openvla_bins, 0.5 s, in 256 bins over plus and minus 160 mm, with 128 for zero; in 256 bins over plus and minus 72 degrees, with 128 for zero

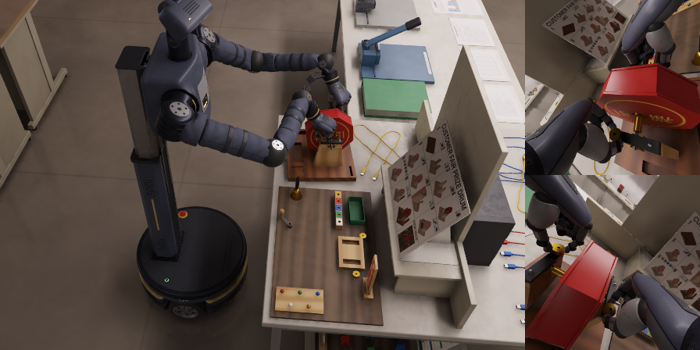R 246 -146 2018, -2 68 73, 100 8 -5, 9, tips 14 29 124, 16 62 125, 6 44 64, -10 41 57, -21 41 52. L 306 -255 2122, -2 68 73, -66 -56 50, 9, tips 16 -29 124, 15 -62 126, 7 -44 65, -10 -41 57, -21 -40 52. Base. Camera 1535, 2 -69 -73

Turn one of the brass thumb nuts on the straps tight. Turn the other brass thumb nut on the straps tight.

128 128 127 127 166 166 0 128 128 128 128 128 128 128 129 128 128 130 126 128 128 128 128 128 127 126 165 167 0 127 129 128 128 128 128 128 128 127 128 127 127 127 127 127 128 128 128
